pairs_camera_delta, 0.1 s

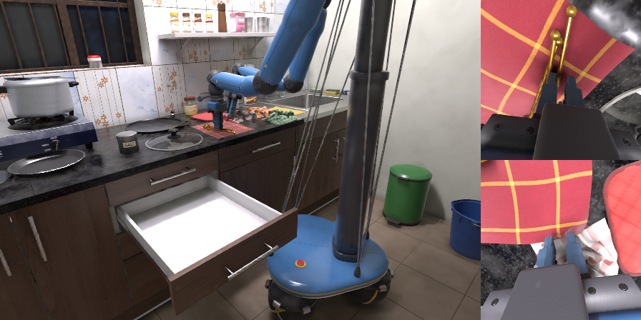R -57 -265 1543, -22 96 15, -66 -26 71, 19. L -105 -162 1364, 3 93 37, -53 33 -78, 15. Base. Camera 1182, -4 -93 -37

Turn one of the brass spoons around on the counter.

R: position x=+0 y=+0 z=+0 rotation rx=+0.1 ry=+0.0 rz=+0.0 | L: position x=+0 y=+2 z=+1 rotation rx=+0.0 ry=-0.2 rz=-0.1 | base forward=+0 left=+0 turn_left=+0.0
